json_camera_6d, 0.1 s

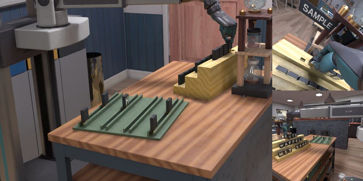R 407 -224 2004, 8 91 41, 78 20 -60, 0, tips 15 41 122, 16 64 122, 7 33 71, -8 28 64, -17 31 56. Camera 664, -5 -94 -33
{"arm": {"position": [0.407, -0.224, 2.004], "rotation": [0.625, -0.362, 0.692, 0.777, 0.198, -0.598], "gripper": 0.000, "thumb": [0.015, 0.041, 0.122], "index": [0.016, 0.064, 0.122], "middle": [0.007, 0.033, 0.071], "ring": [-0.008, 0.028, 0.064], "little": [-0.017, 0.031, 0.056]}}

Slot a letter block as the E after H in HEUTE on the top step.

{"arm": {"position": [0.408, -0.217, 2.006], "rotation": [0.624, -0.362, 0.692, 0.777, 0.198, -0.597], "gripper": 0.000, "thumb": [0.017, 0.056, 0.115], "index": [0.018, 0.050, 0.119], "middle": [0.007, 0.032, 0.070], "ring": [-0.009, 0.028, 0.063], "little": [-0.016, 0.031, 0.057]}}
